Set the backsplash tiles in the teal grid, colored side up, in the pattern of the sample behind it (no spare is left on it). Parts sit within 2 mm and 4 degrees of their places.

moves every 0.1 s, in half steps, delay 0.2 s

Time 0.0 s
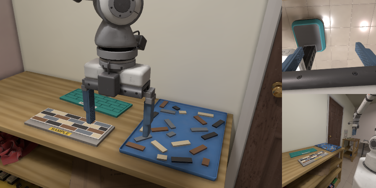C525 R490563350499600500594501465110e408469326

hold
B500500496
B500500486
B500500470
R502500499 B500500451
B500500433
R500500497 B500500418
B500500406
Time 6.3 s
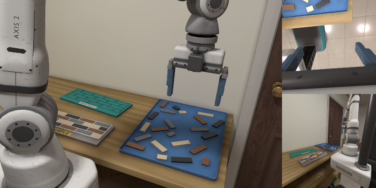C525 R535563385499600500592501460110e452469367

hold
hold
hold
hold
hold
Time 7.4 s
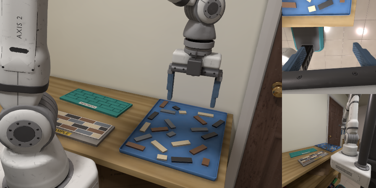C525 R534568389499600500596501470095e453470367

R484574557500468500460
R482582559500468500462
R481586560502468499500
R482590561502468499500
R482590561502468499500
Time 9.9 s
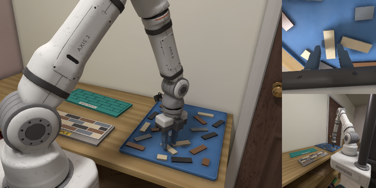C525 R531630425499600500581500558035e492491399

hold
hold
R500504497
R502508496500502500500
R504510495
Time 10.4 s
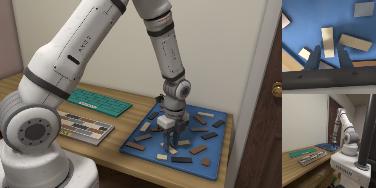C525 R531631425500600500581500559035e493491399

R504510495
R503508493
R503508493
R498500501
R498498504
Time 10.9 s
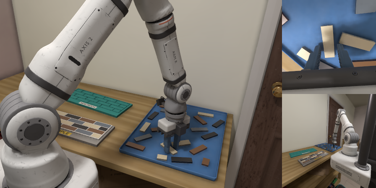C525 R532633423500600500582500558034e495493399

hold
hold
hold
hold
R502496496
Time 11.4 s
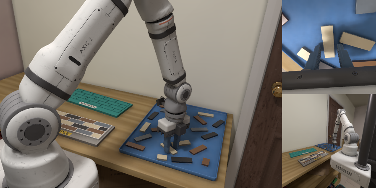C525 R532633424500600500582500558035e495493399

R506494491500500500466
hold
R502498496
hold
hold
hold
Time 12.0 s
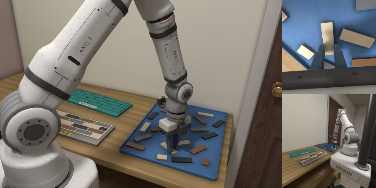C525 R533632422500600500582500558014e495492398

hold
hold
R500500500500500500532
hold
hold
hold
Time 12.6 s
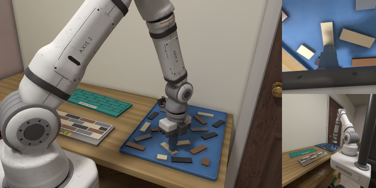C525 R533632422500600500582500558000e495492398

hold
hold
hold
hold
hold
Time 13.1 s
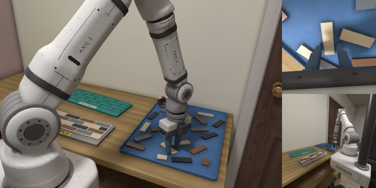C525 R533632422500600500582500558032e495492398

hold
R500488500
R500476500
R499472498
R499476498
R500484500
R500490500
hold
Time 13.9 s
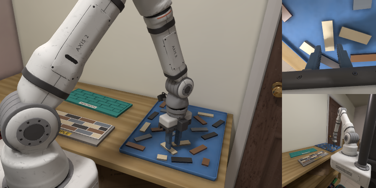C525 R533627422500600500582500558032e492489396

hold
R500500500
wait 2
R500506500
R502514499
R502520499
R502522499
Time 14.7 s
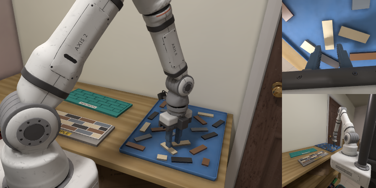C525 R533626422500600500582500558032e491489396

R499520498
R500516500
R500508500
hold
hold
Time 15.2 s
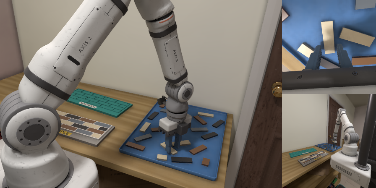C525 R533632422500600500582500558032e495492398

R500500500500500500468
hold
hold
hold
hold
hold
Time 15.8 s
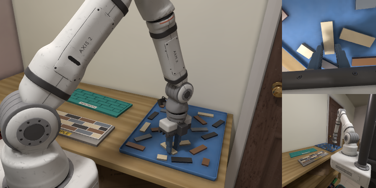C525 R533632422500600500582500558022e495492398

hold
hold
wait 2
R500500500500500500532
hold
hold
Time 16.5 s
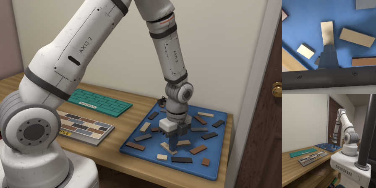C525 R533632422500600500582500558000e495492398

hold
hold
hold
hold
hold
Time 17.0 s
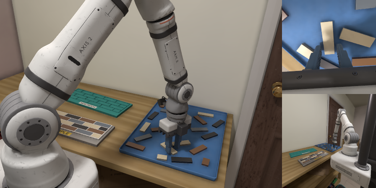C525 R533632422500600500582500558032e495492398

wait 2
R499488498
R499476498
R500472500
R500476500
R500484500
R500490500
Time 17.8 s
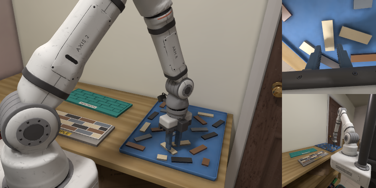C525 R533628422500600500582500558032e493490397

hold
hold
hold
R500506500
R500514500
R500520500
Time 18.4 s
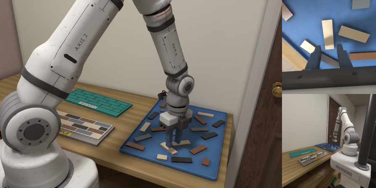C525 R533626422500600500582500558032e491489396

R500522500
R500520500
R500516500
R500508500
R500504500
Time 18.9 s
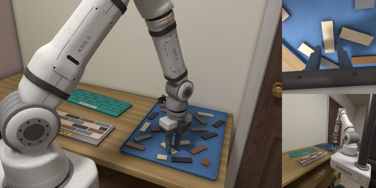C525 R533631422500600500582500558032e494491398

hold
R500500500500500500468
hold
hold
hold
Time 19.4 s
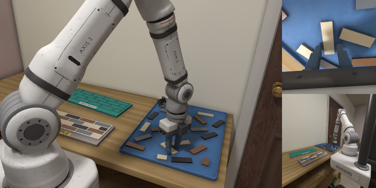C525 R533632422500600500582500558031e495492398

hold
hold
hold
hold
R500500500500500500532
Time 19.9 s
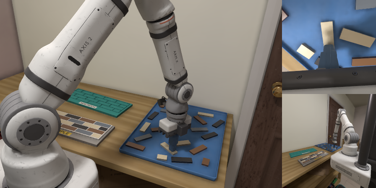C525 R533632422500600500582500558000e495492398

hold
hold
hold
hold
hold
hold
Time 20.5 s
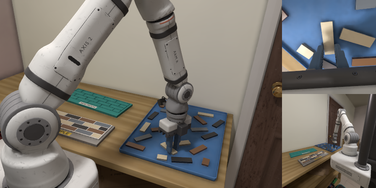C525 R533632422500600500582500558027e495492398

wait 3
R500488500
R500476500
R500472500
R500476500
R500484500
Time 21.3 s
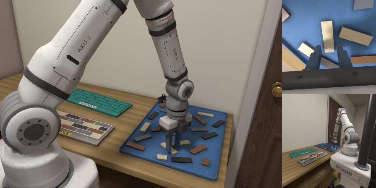C525 R533629422500600500582500558032e494491397

R500490500
R500496500
hold
hold
R500506500
R500514500
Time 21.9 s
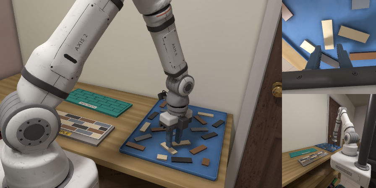C525 R533626422500600500582500558032e491489396

R502520499
R500522500
R499520498
R499516498
R500508500
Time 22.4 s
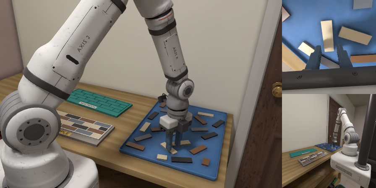C525 R533630422500600500582500558032e494491397

R500504500
hold
hold
R500498500500500500468
hold
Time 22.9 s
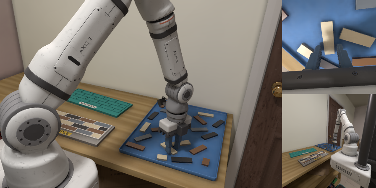C525 R533632422500600500582500558032e495492398

hold
hold
hold
hold
hold
hold
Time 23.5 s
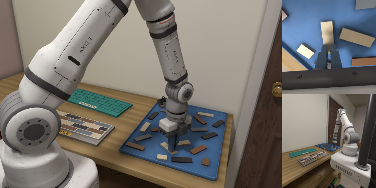C525 R533632422500600500582500558002e495492398

hold
hold
R500500500502500499532
hold
hold
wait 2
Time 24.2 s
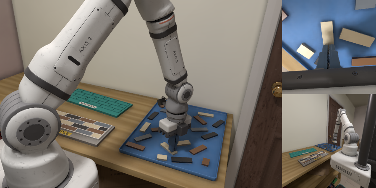C525 R533632422500600501582500558007e495492398

hold
hold
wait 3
R500488500
R500478500
R499472498
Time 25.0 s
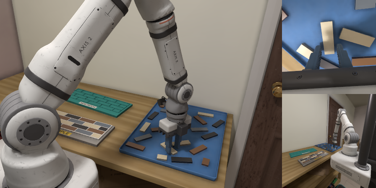C525 R533632422500600501582500558032e495492398

R499476498
R500484500
R500490500
R500496500498500501500
hold
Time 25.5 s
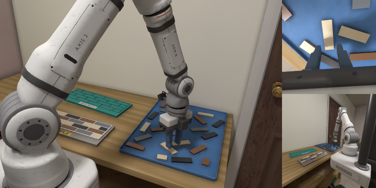C525 R533626422500600501582499558032e491489396

hold
hold
R500506500
R500514500
R500522500
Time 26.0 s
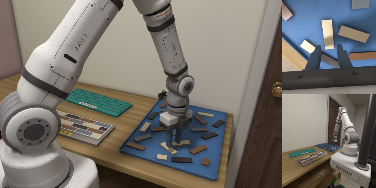C525 R533626422500600500582500558032e491489396

R500522500
R500520500
R500516500
hold
R500504500
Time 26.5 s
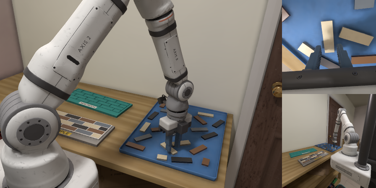C525 R533631422500600500582500558032e494491398

hold
R500500500500500500468
hold
hold
hold
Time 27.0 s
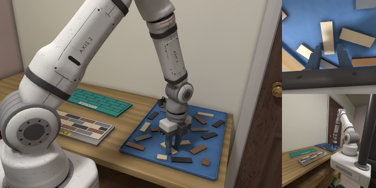C525 R533632422500600500582500558032e495492398

hold
hold
hold
hold
hold
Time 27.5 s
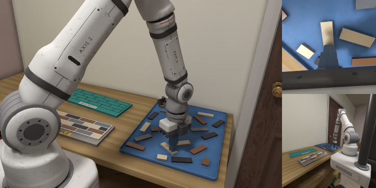C525 R533632422500600500582500558000e495492398

hold
R500500500500500500532
hold
hold
hold
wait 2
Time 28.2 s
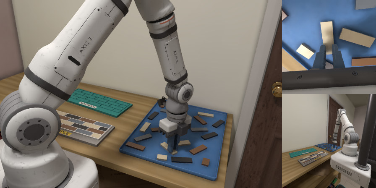C525 R533632422500600500582500558017e495492398

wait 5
R500502500
R500506500
R500506500
R500506500
R500506500
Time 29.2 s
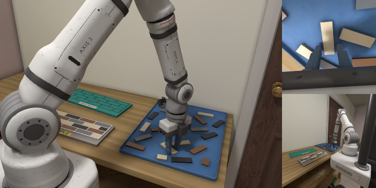C525 R533633422500600500582500558032e495493398

R500506500
R500506500
R500506500
R500506500
R500500500
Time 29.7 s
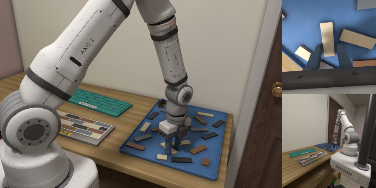C525 R533634422500600500582500558032e496494399

hold
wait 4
R500496500
R499492498502500499468
hold
hold
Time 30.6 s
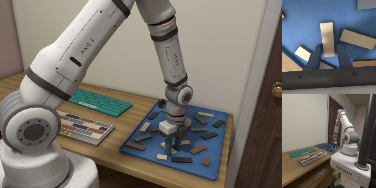C525 R533634422500600500582500558032e496494399

hold
hold
R500500500
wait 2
R500490500
R498478501
R491470509499498498500
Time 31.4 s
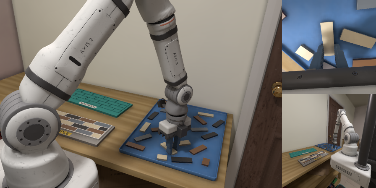C525 R533633422500600501582499558021e496493398

R483468521500496500500
R470470538498494501500
R459474553500492500500
R443482569500490500500
R434488580500490500500
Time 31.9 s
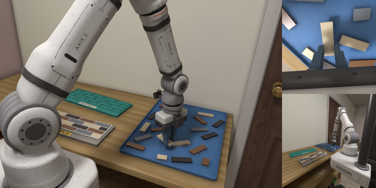C525 R529626427500600500580500560021e490489398

R430492588501490502500
R428496592501492502500
R428498592501492502500
R426500590500492500500
R428500592501490502500
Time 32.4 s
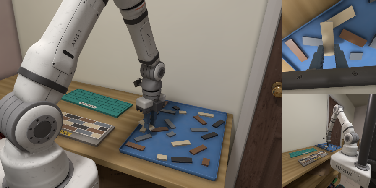C525 R511624448501600500574500567021e479488408

R426502590501490502500
R426500590501492502500
R428500592500492500500
R426500590500490500500
R428500592501490502500
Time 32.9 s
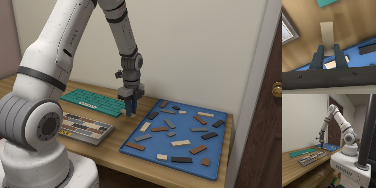C525 R492624471500600499569500572021e469491420

R426500590501492502500
R426500590501492502500
R426502590502490499500
R429500591502490499500
R429500591501492502500
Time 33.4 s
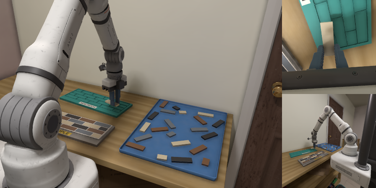C525 R473624495500600499563501578021e458497432

R426502590501492502500
R426504590501490502500
R426506590500490500500
R430508588500492500500
R433510583503492500500
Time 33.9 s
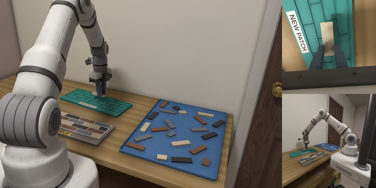C525 R454625518500600499556500583021e448508443

R443510572503492500500
R454508556501492502500
R469506539500492500500
R480504524500494500500
R491502511
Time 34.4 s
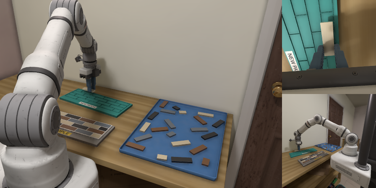C525 R438627536500600499550501587021e440524454

hold
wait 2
R500502497
R500506497
R499508496
R499510496
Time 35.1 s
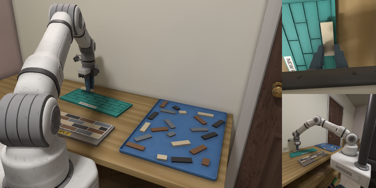C525 R437628538500600499548500588021e438527455

R499510496
R500512497
R500510497
R500508500
R500506500
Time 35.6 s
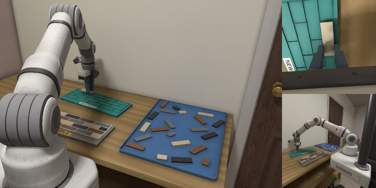C525 R437630537500600499548500588021e438528456

R500506500
R500500500
hold
hold
hold
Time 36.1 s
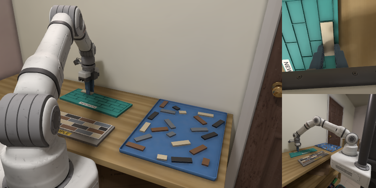C525 R437632537500600500548500588021e439528456

hold
hold
R499500498500500500510
hold
hold
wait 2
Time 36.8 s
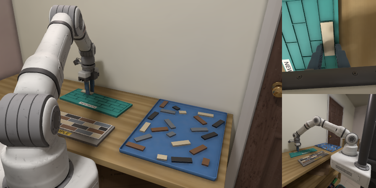C525 R437632537500600500548500588031e438528456

hold
R500488500
R502478499500502500500
R507472493502510499500
R516476484500520500500
R531478471501528502500
R545480459500536500500
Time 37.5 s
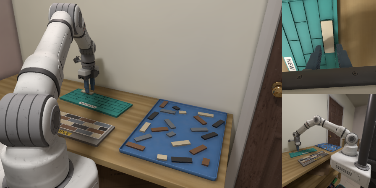C525 R437628537500600500551500586031e439526455

R558482447500540500500
R564488438500540500500
R572494432500540500500
R574496431500540500500
R573496430500538500500
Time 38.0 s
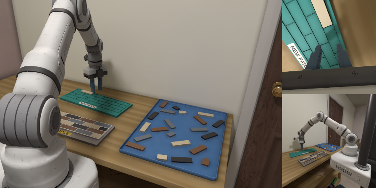C525 R449624526500600500574500567031e445514448

R573498430500538500500
R575500429500540500500
R576500430498540501500
R574500431498540501500
R574498431499540498500
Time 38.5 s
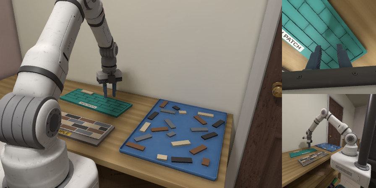C525 R468624508500600501593500537031e455504439

R573500430499540498500
R573498430500538500500
R576500430500538500500
R576498430500540500500
R574500431499540498500
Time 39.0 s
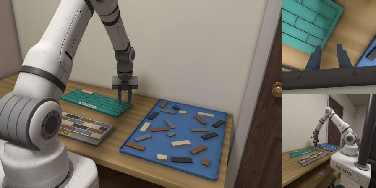C525 R488624491500600500600500502031e465498430

R573500430499540498500
R573500430500538500500
R574500431500538500500
R576504430498540501500
R574506431500540500500
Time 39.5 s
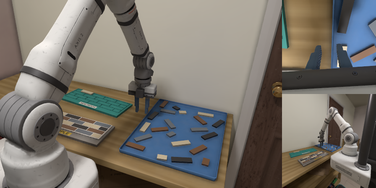C525 R507624473500600501595500467031e476494421

R571510431500540500500
R567510436499540498500
R559512444499540498500
R547512455499538498500
R532508468500530500500
